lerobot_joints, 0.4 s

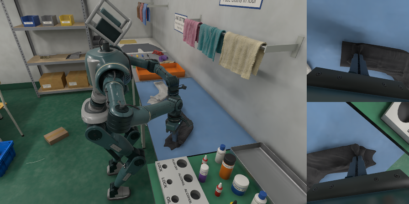R joints 85 92 -99 125 -103 78 -103, 325 -410 830, 6 -7 -100, -68 -74 1, 4. L joints 75 -10 -87 76 64 -92 89, 422 -140 826, 17 1 -99, 7 -100 0, 3. Torso joints 328. Base. Camera 56 -1054 1472, 20 83 -52, 97 -23 0
{"right_j1.pos": 84.8, "right_j2.pos": 92.4, "right_j3.pos": -98.7, "right_j4.pos": 124.8, "right_j5.pos": -102.9, "right_j6.pos": 77.9, "right_j7.pos": -103.2, "right_grip.pos": 3, "left_j1.pos": 75.0, "left_j2.pos": -10.1, "left_j3.pos": -86.6, "left_j4.pos": 75.6, "left_j5.pos": 64.4, "left_j6.pos": -91.7, "left_j7.pos": 88.8, "left_grip.pos": 3, "t1.pos": 327.9, "forward.pos": 0.0, "left.pos": 0.0, "turn_left.pos": 0.0}

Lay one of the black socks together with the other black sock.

{"right_j1.pos": 84.1, "right_j2.pos": 92.6, "right_j3.pos": -99.1, "right_j4.pos": 125.4, "right_j5.pos": -103.6, "right_j6.pos": 77.1, "right_j7.pos": -102.5, "right_grip.pos": 5, "left_j1.pos": 74.4, "left_j2.pos": -9.7, "left_j3.pos": -87.0, "left_j4.pos": 76.3, "left_j5.pos": 64.0, "left_j6.pos": -91.5, "left_j7.pos": 89.2, "left_grip.pos": 4, "t1.pos": 327.9, "forward.pos": 0.0, "left.pos": -0.2, "turn_left.pos": 0.0}
